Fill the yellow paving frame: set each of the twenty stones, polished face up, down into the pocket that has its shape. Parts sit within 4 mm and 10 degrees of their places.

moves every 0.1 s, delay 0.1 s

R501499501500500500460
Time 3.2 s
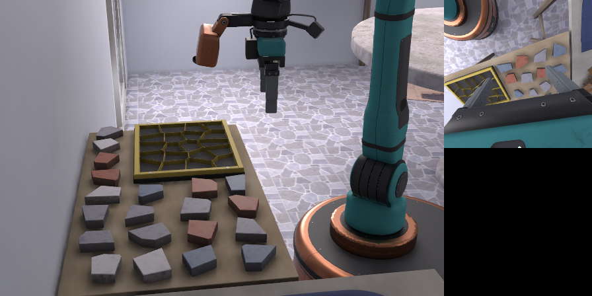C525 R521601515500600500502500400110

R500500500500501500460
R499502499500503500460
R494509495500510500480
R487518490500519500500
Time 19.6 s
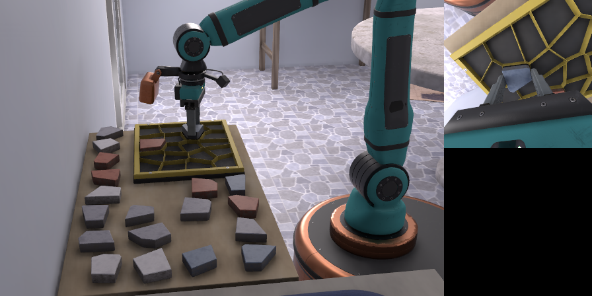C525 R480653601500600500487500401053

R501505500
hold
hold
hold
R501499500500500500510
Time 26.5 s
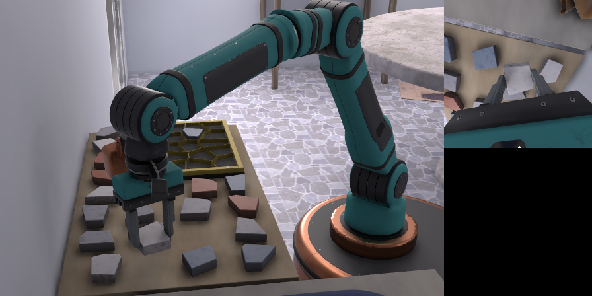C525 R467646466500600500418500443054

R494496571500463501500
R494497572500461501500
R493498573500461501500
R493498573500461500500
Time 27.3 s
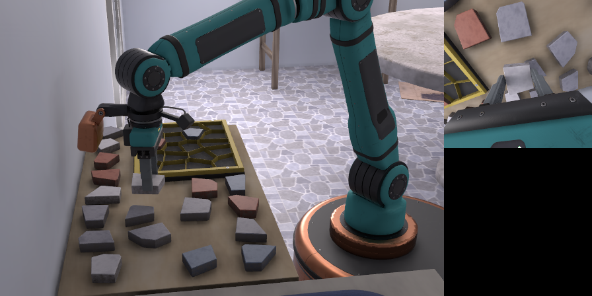C525 R461645518501600499501499400054

R494498573500461501500
R493498573500461500500
R493497573500461500500
R493498572501460500500
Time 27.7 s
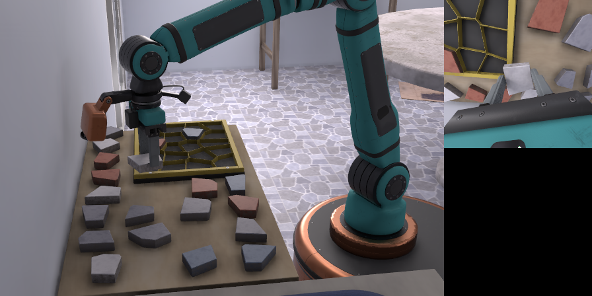C525 R457645545500600499549499413054

R494498572500460500500
R494498573500461500500
R493498573500461500500
R493498573501461501500
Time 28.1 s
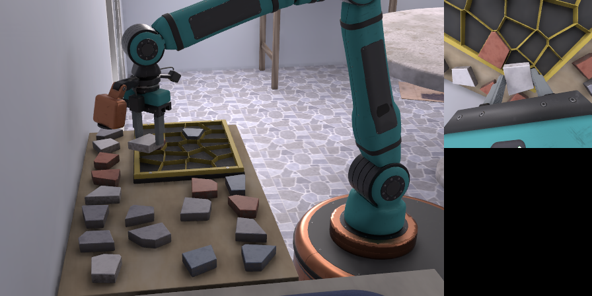C525 R455645568500600499582499443054

R493498572501461501500
R493499570501462500500
R494500563500466500500
R495502552500472500500
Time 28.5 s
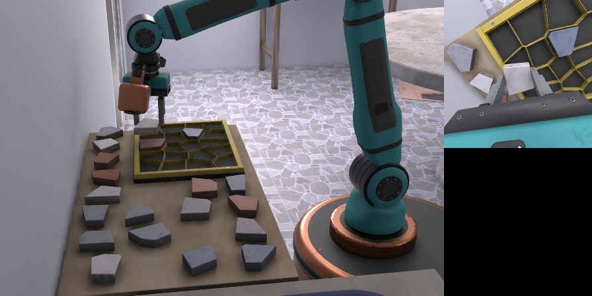C525 R451645598500600500600500496054

R497503535501481500500
R498505519501490500500
R499506507501496500500
R500505502
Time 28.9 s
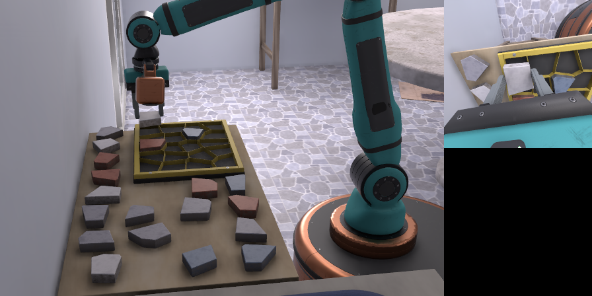C525 R449647613500600500597500524054

R501502500
R501500499
hold
hold
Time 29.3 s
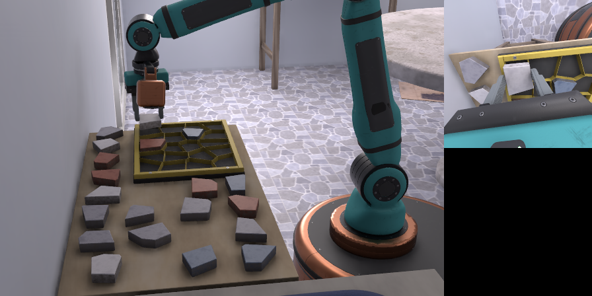C525 R449648614500600500597500525054

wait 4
R501499499
hold
hold
hold
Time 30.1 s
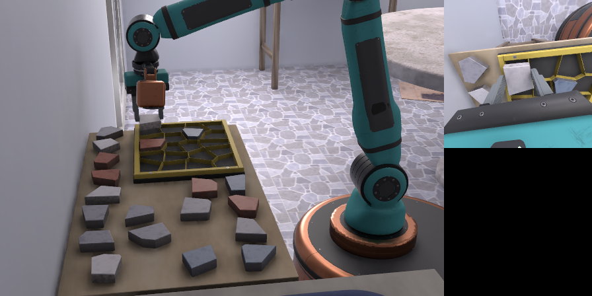C525 R449649613500600500597500525054

R501504501
R501509501
R500512500
R500511500
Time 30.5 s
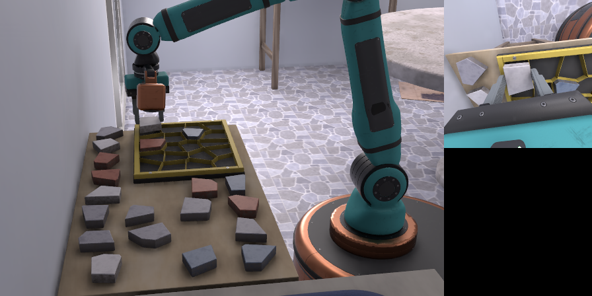C525 R449651614500600500597500525054

R501508500
R501506500
hold
hold
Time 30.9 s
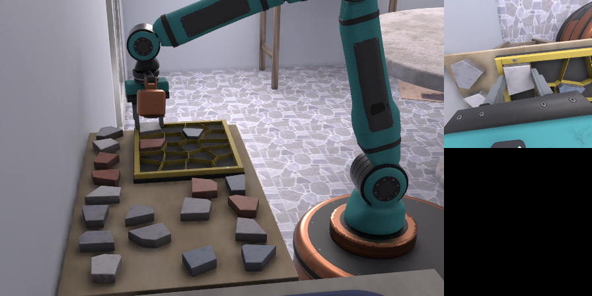C525 R449655613500600500597500525054

hold
R501499500500499500510
R501499500500499500509
hold
hold
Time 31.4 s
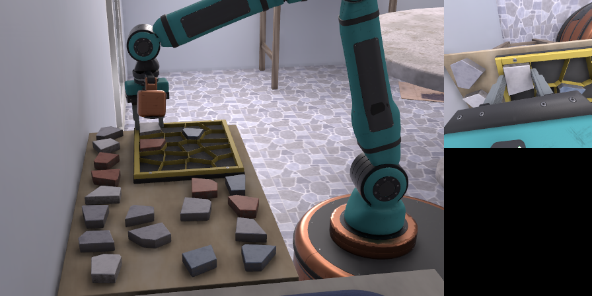C525 R449655613500600500597500526054

hold
hold
R501497500
R501492501
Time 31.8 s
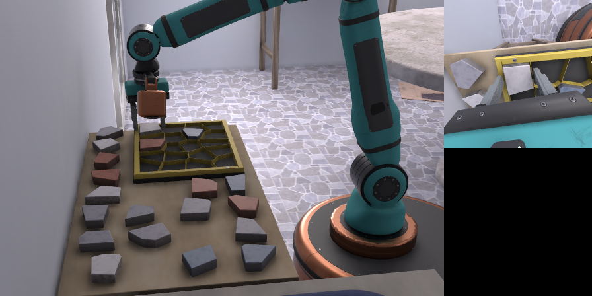C525 R449655613500600500597500526063

R500487501500501500500
R497484501
R489485501500504500500
R478488502500508500500
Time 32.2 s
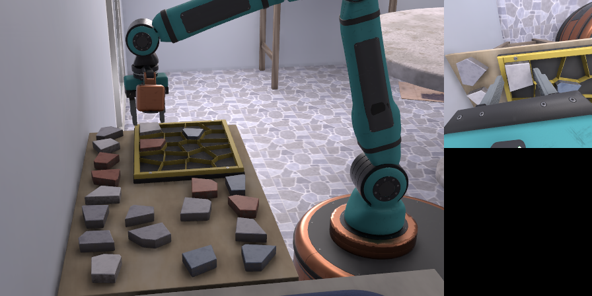C525 R448651614500600500597500525063

R466493503500512500515
R455496504500516500500
R453499504500517500500
R457502504500515501500
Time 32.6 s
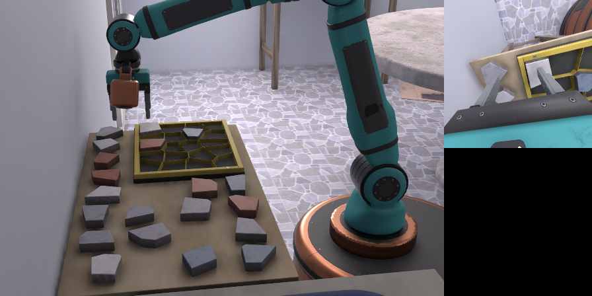C525 R434648614501600500600499508078

R468504504500511501500
R481506503500507501500
R491508501
R498508500
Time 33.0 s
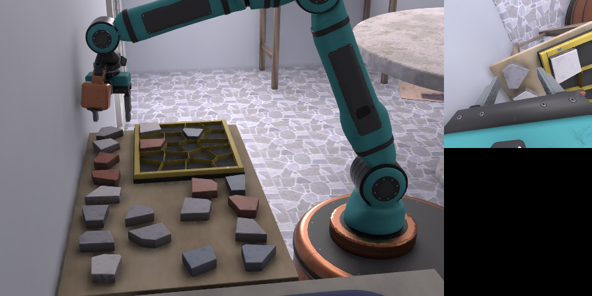C525 R423650615500600500600500495078

R500506500
hold
hold
hold
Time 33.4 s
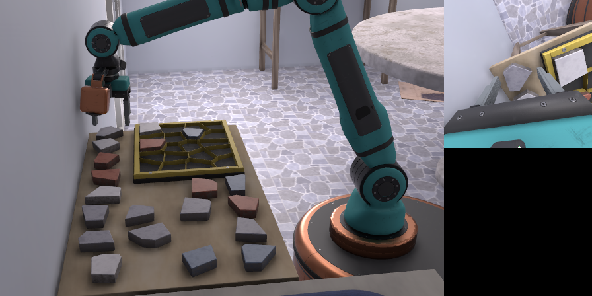C525 R423653615500600500600500495078

R501504500
R501509500
R501512500
R501510500
R501506500
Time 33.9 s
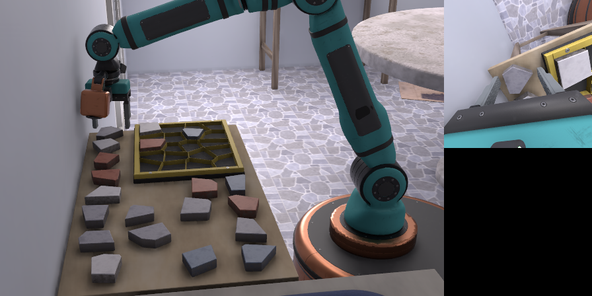C525 R423656615500600500600500495078

hold
hold
R501499500500500500481
hold
